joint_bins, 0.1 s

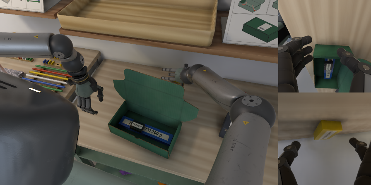R joints 87 19 -110 61 -27 -13 31, 836 -82 49, 69 23 -69, -23 97 9, 104, tips 0 -62 145, 23 99 132, 0 60 147, -23 99 132. L joints 122 50 -121 121 -67 17 -28, 457 222 133, -1 -14 -99, 99 -13 1, 51, tips 0 35 145, 23 -34 146, 0 -33 147, -23 -33 146. Torso joints 694. Base. Camera 69 -167 763, 61 27 -75, 35 -93 -6

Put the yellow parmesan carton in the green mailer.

126 124 128 119 129 132 126 210 128 128 128 128 128 128 128 128 128 128 128 128 128 128 128 128 128 128 128 102 128 128 128 128 128 128 128 128 128 128 128 128 128 128 128 128
